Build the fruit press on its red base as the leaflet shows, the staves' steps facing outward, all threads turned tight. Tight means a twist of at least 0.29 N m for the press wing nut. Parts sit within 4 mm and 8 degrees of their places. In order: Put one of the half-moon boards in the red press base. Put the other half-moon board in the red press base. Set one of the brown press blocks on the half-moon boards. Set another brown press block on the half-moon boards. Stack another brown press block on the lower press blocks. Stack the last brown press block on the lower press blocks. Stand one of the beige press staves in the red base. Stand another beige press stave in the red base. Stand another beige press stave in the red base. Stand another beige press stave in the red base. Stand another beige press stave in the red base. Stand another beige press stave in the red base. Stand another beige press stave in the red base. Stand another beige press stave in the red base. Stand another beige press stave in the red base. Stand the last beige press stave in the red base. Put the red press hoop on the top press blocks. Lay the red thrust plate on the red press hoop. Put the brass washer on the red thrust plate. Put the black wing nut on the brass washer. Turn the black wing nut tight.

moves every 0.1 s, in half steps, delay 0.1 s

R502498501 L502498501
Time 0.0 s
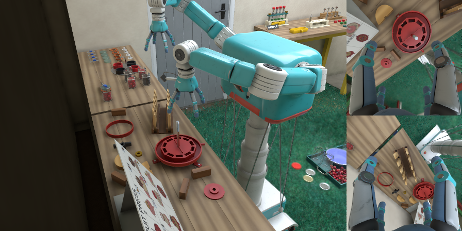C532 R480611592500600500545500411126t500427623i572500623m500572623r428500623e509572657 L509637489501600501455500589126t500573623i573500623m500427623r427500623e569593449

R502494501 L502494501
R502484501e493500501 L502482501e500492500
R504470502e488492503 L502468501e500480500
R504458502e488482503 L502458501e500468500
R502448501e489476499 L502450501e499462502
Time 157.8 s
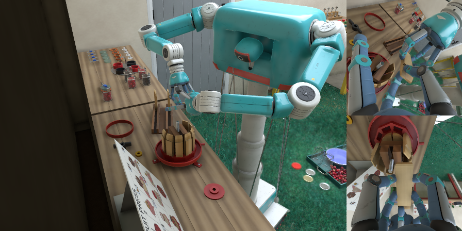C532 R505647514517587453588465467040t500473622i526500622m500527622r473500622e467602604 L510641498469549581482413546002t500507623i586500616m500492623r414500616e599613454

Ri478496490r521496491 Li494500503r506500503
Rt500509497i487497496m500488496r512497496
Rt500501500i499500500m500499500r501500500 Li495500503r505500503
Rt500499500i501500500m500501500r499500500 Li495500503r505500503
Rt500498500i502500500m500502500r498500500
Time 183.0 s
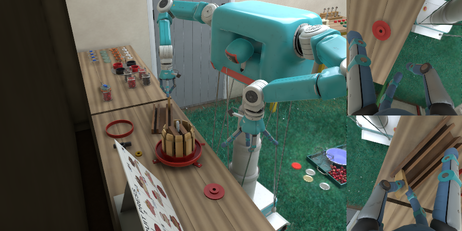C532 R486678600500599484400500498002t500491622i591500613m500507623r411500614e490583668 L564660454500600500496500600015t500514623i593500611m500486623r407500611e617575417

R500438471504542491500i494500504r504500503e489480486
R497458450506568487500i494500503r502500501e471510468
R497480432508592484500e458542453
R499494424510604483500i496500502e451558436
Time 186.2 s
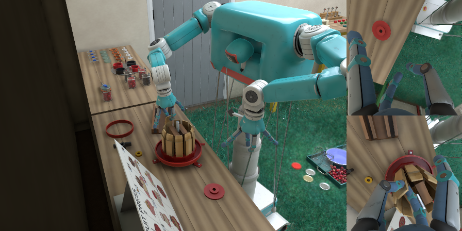C532 R490667516512599508562498422002t500491622i576500621m500507623r419500620e480614584 L563660454500600500496500600015t500514623i593500611m500486623r407500611e618575417

R500508500
hold
hold
R501512503t500514491m500480487
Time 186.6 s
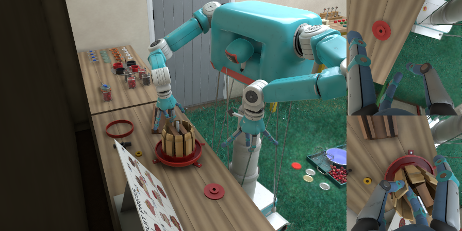C532 R490669516512599507562498422002t500491622i576500621m500507623r419500620e481615584 L563660454500600500496500600015t500514623i593500611m500486623r407500611e618575417

R501524503t500507497m500491495r498500499
R502520501t500499500m500501500r499500500
R503508499t500498500m500502500
R502500501t500497500m500503500
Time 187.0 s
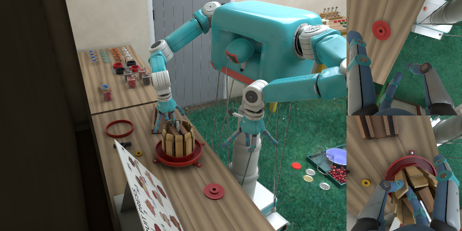C532 R490673516512599508562498422004t500491623i576500621m500508623r418500620e482616584 L563660454500600500496500600015t500514623i593500611m500486623r407500611e618575417

R501492503t500497499m500503499
R501472503t500497500i504500498m500504500r497500498
R502448501t500499500i509500496r494500496
R502426501t500499501i511500494r491500494
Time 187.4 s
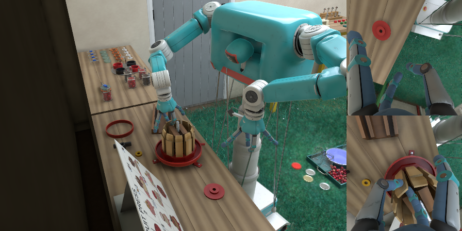C532 R490671516512599508562498422010t500487622i576500621m500511622r418500619e481615584 L563660454500600500496500600015t500514623i593500611m500486623r407500611e618575417

R502412501i514500491m500502500r490500492
R501424503i511500492r491500493
R501444503i509500494m500501500r494500495
R502470501i506500496r494500495
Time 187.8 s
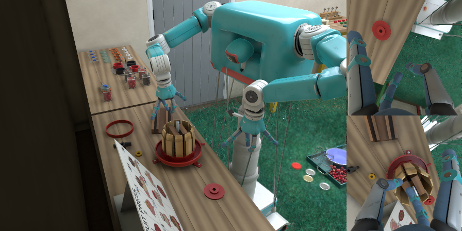C532 R490656516512599507562498422014t500486623i588500615m500513623r410500614e478608584 L563660454500600500496500600015t500514623i593500611m500486623r407500611e618575417

Rr497500497
Rr498500498
Ri501500499
hold
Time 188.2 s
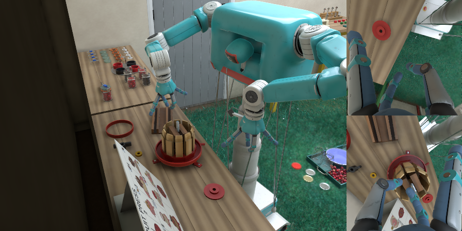C532 R490651516512599507562498422014t500486623i595500609m500514623r405500609e478607583 L563660454500600500496500600015t500514623i593500611m500486623r407500611e618575417

hold
hold
B506500506
B520500518
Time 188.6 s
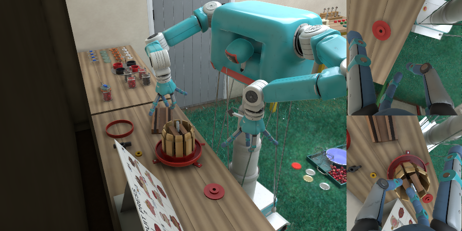C532 R490651516512599507562498422014t500486623i595500610m500514623r404500608e478607583 L563660454500600500496500600015t500514623i593500611m500486623r407500611e618575417

B533501532
B538501538
L499500497 B532501534
B517502516
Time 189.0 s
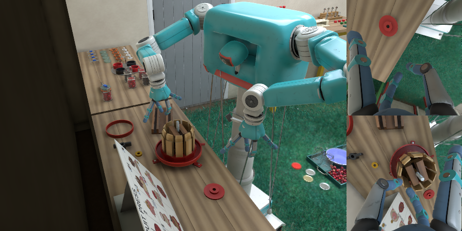C532 R483652501512599508568498427014t500486623i595500610m500514623r404500608e466607568 L561660445500600500488500599015t500514623i593500611m500486623r407500611e618575413

L509494509
hold
R501496503
hold
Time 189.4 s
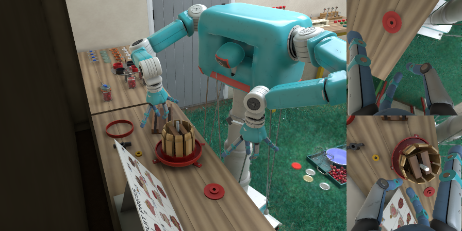C532 R482651497511599508570498429014t500486623i595500610m500514623r404500608e462607562 L562659444500600500485500599015t500514623i593500611m500486623r407500611e619575412

hold
hold
hold
hold
